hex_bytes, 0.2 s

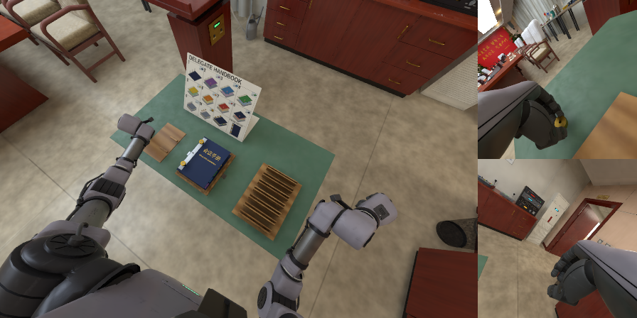R 441 584 82, 37 91 17, 83 -41 37, 15, tips 15 31 125, 22 61 125, 5 62 125, -12 62 121, -31 63 110. L -515 779 492, 0 100 0, 64 0 -77, 14, tips 14 -30 124, 22 -61 126, 5 -57 124, -12 -41 57, -27 -38 53. Base. Camera 807, 0 92 39, 100 0 0

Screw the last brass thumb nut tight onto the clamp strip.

800800800800800800D7A80080080080080080080080080080080080080080080085F8DE6D48058027E1FFF800800800800800800800800800800800800800800800800800800
